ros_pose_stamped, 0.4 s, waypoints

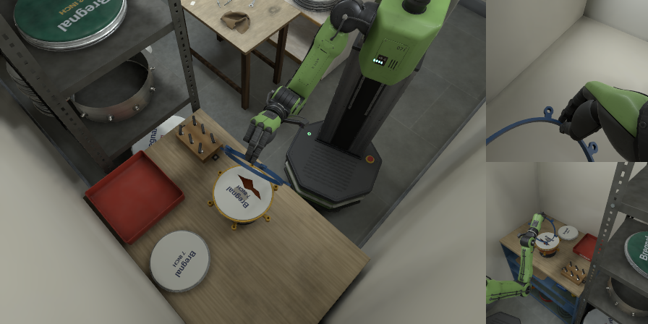R 655 -218 357, 93 -5 -37, 37 -2 93, 0, tips 15 39 124, 23 51 125, 7 51 125, -10 43 56. Base. Camera 1024 -56 1116, -41 -21 -89, -46 89 0
pose: {position: {x: 0.6552, y: -0.2180, z: 0.3573}, orientation: {x: 0.603, y: 0.568, z: 0.385, w: 0.407}}
gripper: {position: 0.0000}
thumb: {thumb_x: 0.0150, thumb_y: 0.0386, thumb_z: 0.1240}
index: {index_x: 0.0234, index_y: 0.0507, index_z: 0.1255}
middle: {middle_x: 0.0069, middle_y: 0.0513, middle_z: 0.1247}
ring: {ring_x: -0.0099, ring_y: 0.0433, ring_z: 0.0555}
base: {forward: 0.0000, left: 0.0000, turn_left: 0.000}

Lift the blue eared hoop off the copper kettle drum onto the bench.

pose: {position: {x: 0.6545, y: -0.2175, z: 0.3581}, orientation: {x: 0.602, y: 0.570, z: 0.384, w: 0.406}}
thumb: {thumb_x: 0.0204, thumb_y: 0.0770, thumb_z: 0.1016}
index: {index_x: 0.0179, index_y: 0.0301, index_z: 0.1149}
middle: {middle_x: 0.0042, middle_y: 0.0337, middle_z: 0.1139}
ring: {ring_x: -0.0098, ring_y: 0.0429, ring_z: 0.0559}
